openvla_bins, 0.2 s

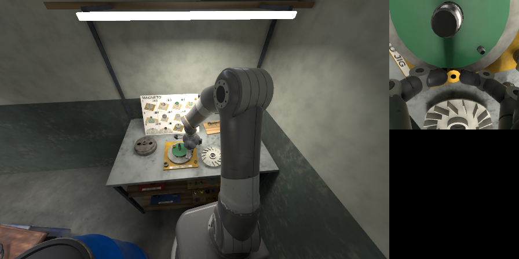R -20 154 859, 0 71 71, 25 -69 68, 15, tips 0 -21 157, 30 95 176, 0 17 160, -30 94 176. Camera 753, 0 -71 -70

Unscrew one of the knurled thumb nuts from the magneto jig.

128 127 127 128 128 128 1 128 121 131 128 128 128 128 138 133 128 128 128
